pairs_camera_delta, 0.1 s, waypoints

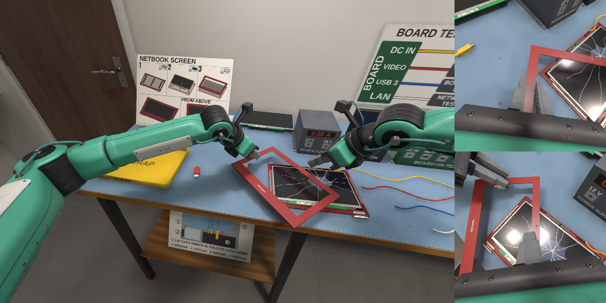R 240 30 550, -40 36 84, 74 -41 53, 0. L 88 7 649, 56 37 74, 54 52 -66, 17. Base. Head 0 38. Camera 1312, 0 -79 -61

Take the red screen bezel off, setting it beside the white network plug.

R: position x=+0 y=+0 z=+0 rotation rx=+0.7 ry=+0.0 rz=+0.1 | L: position x=-10 y=-8 z=+11 rotation rx=+0.0 ry=+6.8 rz=+5.4 grip=-17 | base forward=+0 left=+0 turn_left=+0.0 | head pan=-0.5 tilt=-0.2
